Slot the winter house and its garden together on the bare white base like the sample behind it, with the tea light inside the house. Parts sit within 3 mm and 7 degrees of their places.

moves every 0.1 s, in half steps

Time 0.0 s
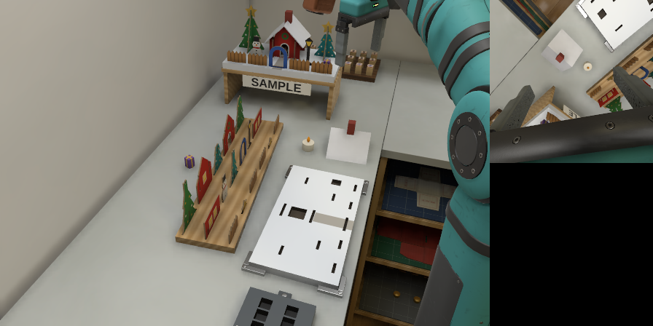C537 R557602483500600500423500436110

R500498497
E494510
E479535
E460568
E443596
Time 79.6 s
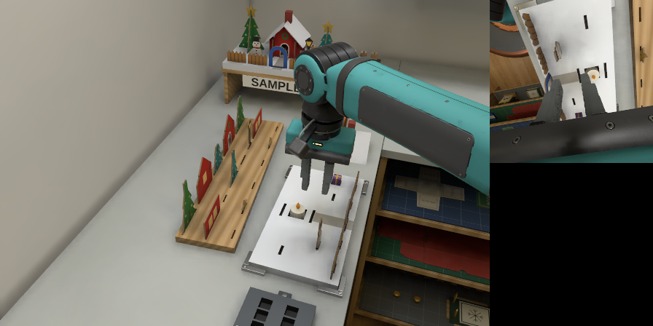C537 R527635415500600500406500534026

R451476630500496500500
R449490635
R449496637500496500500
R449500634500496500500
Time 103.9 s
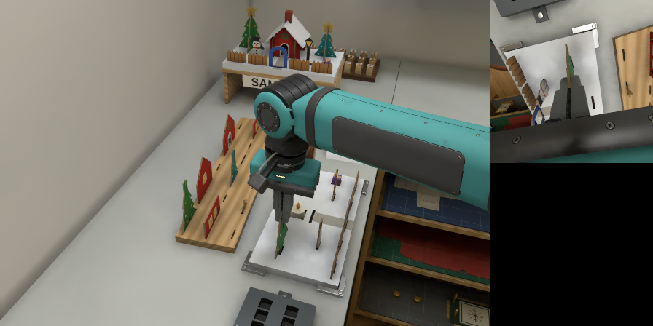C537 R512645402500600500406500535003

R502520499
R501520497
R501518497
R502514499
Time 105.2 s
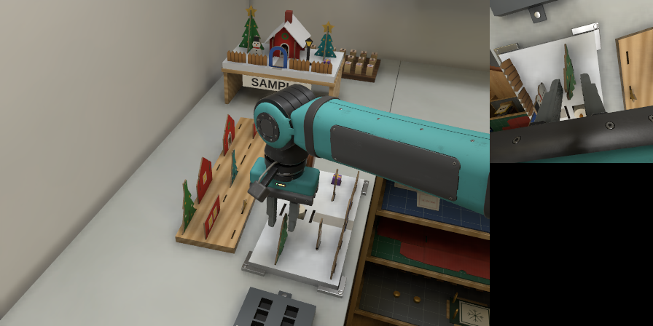C537 R512649402500600500406500535027

R500436500
R500406504
R494388524
R486384550
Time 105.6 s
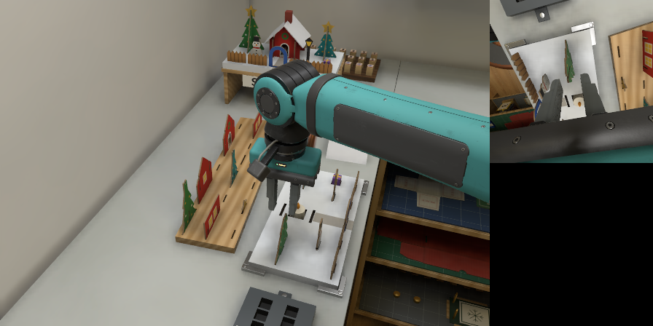C537 R512636403500600500406500535027

R475402582500498500500
R466434611499496498500
R458468630
R455492642499496498500
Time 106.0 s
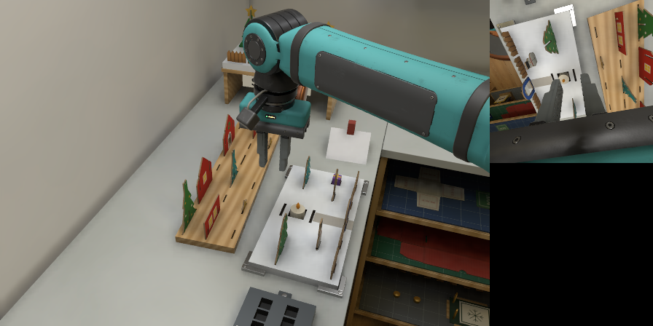C537 R508624415500600500406500533027

R456506645500496500500
R457510644
R457512646503496501500
R458510645503496501500
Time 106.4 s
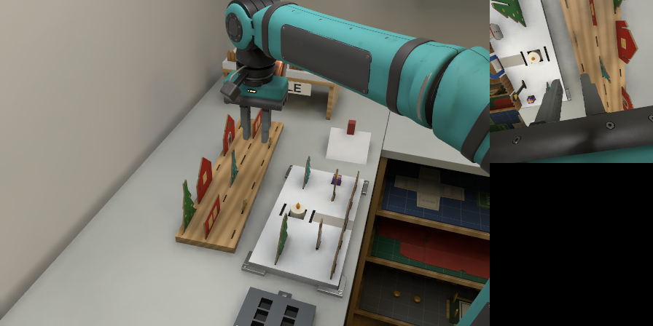C537 R500625441500600499405500531027

R455510645502494499500
R456510644
R455512644502496499500
R456514643501496502500
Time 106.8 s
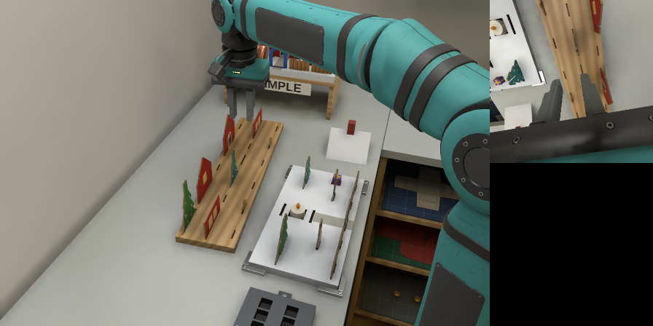C537 R493626462501600500404501529027

R458520638501496502500
R459534631
R466546607502498499500
R478554571
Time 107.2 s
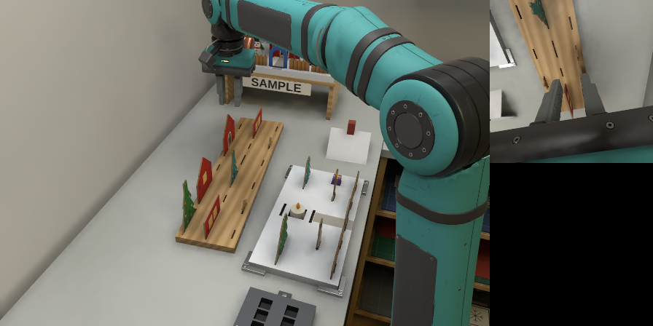C537 R486632486500600499404500527027

R489546534
R497526511
hold
hold
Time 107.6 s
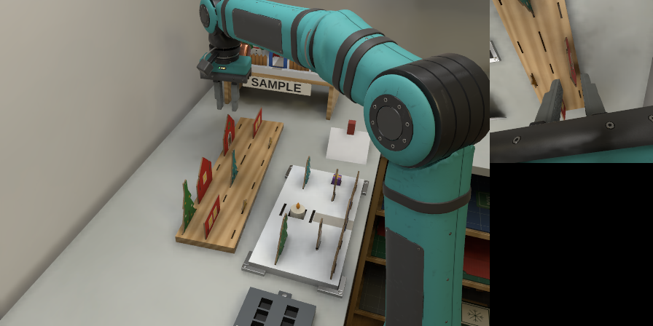C537 R484638491500600500404500527027

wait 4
R501498496
hold
hold
hold
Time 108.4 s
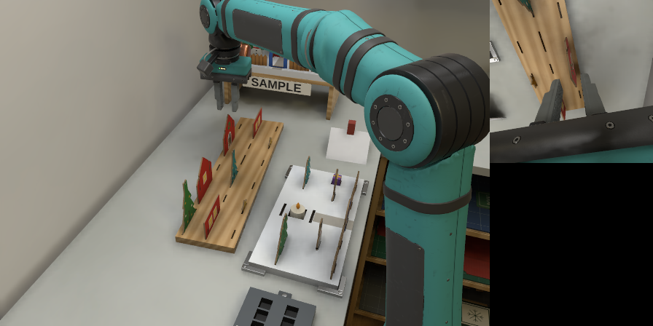C537 R484638491500600500404500527027

hold
R499512498
R499526498
R501542498
R501546498
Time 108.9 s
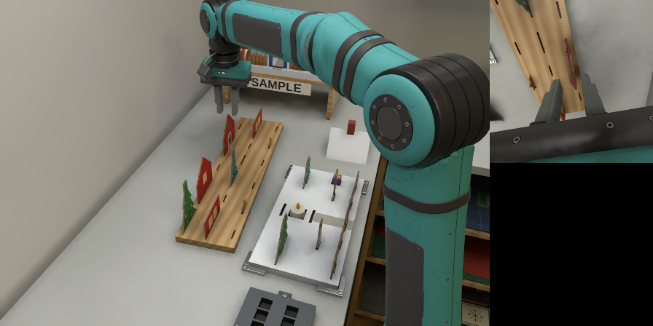C537 R484640491500600500404500527027

R501542498
R501534496
R499520498
hold
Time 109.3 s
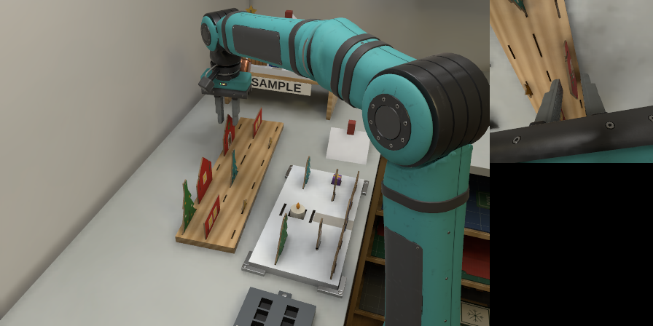C537 R484648491500600500404500527027

hold
hold
R501498498
hold
R501498498500500500474
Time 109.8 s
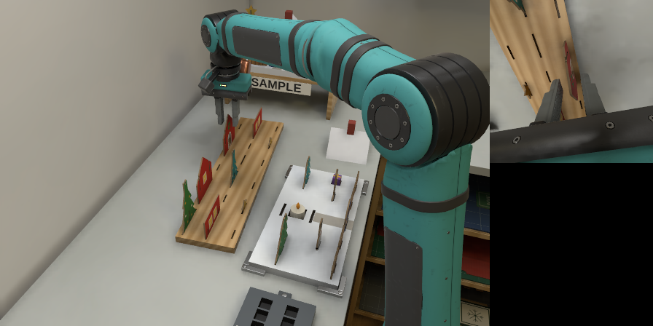C537 R484648491500600500404500527025

hold
hold
hold
R499486498
R499464498
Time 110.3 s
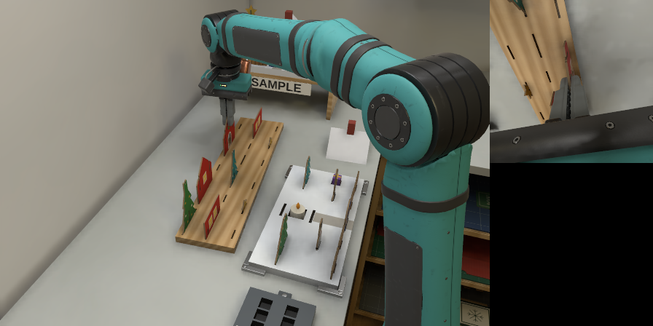C537 R484648491500600500404500527002

R504434491
R513404480
R529396457
R549406428500502500500
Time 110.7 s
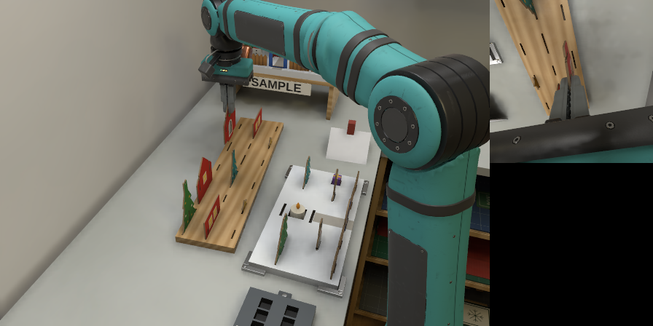C537 R486636489500600500404500527002

R566434403
R578460385500504500500
R584480378500504500500
R585490376500506500500
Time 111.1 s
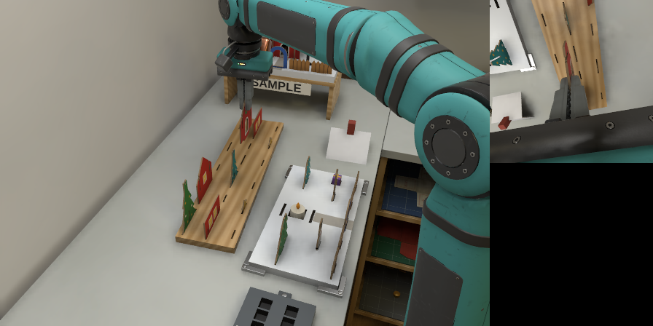C537 R497628472500600501404500529002

R586494374
R585494376500506500500
R586494374
R586494376499504498500
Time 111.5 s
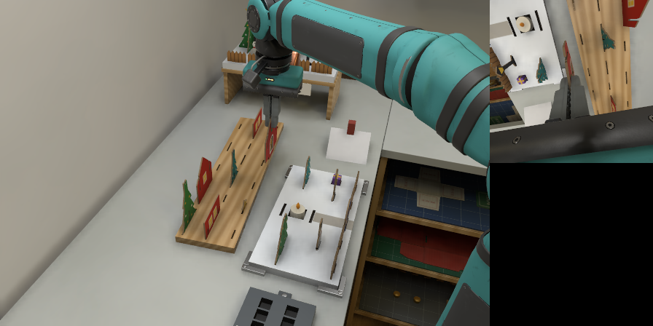C537 R511627452500600501405499531002

R587500374497504499500
R585508376497504499500
R576532389500504500500
R563562408500504500500
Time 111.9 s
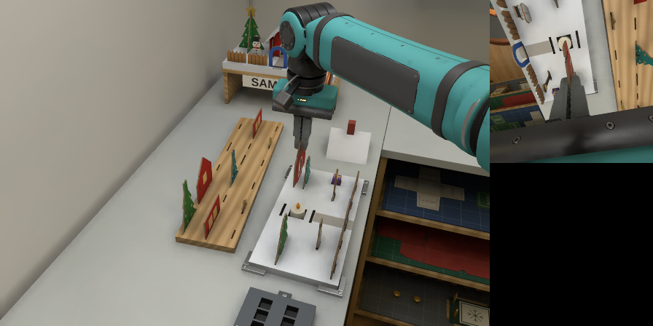C537 R524628433500600500406500533002

R543580436
R525580463
R511560483
R506534493
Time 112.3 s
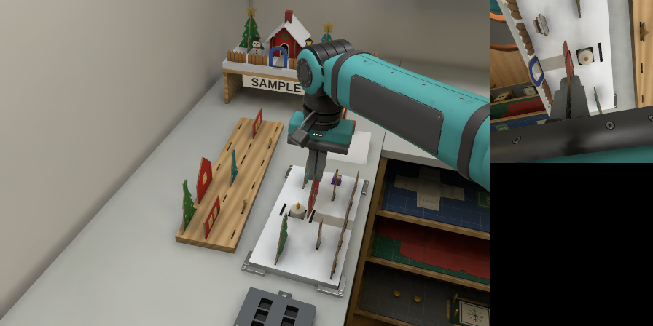C537 R530641425500600500406500535002

hold
hold
hold
R500504500
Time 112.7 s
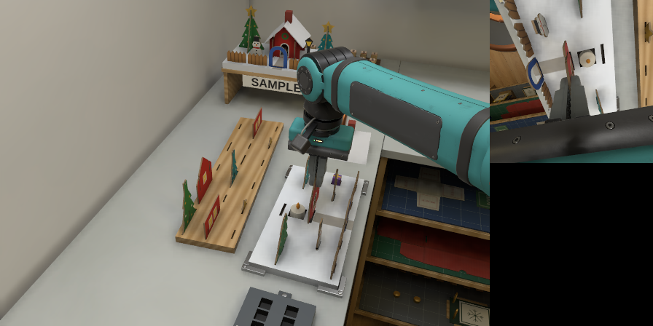C537 R530643425500600500406500535002

R500510500
R500518500
R501520497
R501520497
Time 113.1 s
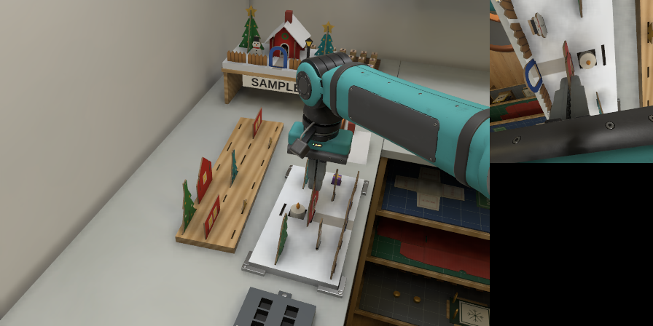C537 R530646425500600500406500535002

R501518497
R501512497
hold
hold
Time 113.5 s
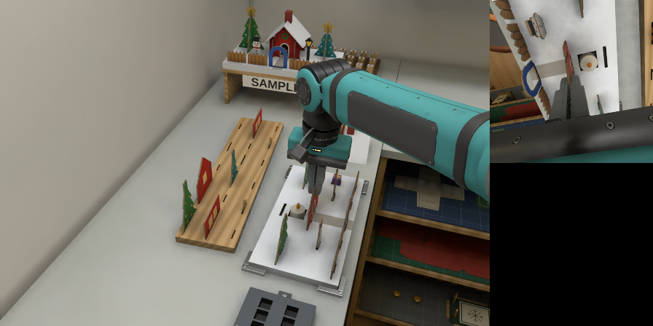C537 R530648425500600500406500535002

hold
R502498499500500500524
hold
hold
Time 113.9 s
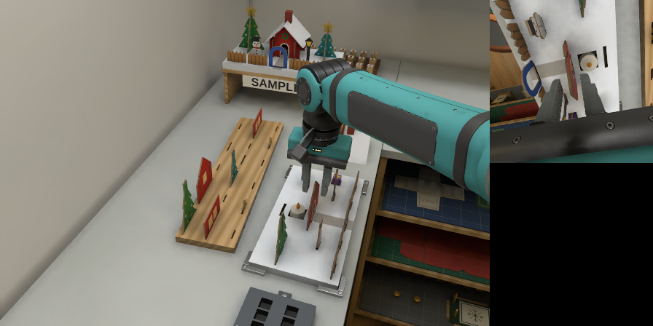C537 R530648425500600500406500535026

hold
R501494497
R501478497
R499456498
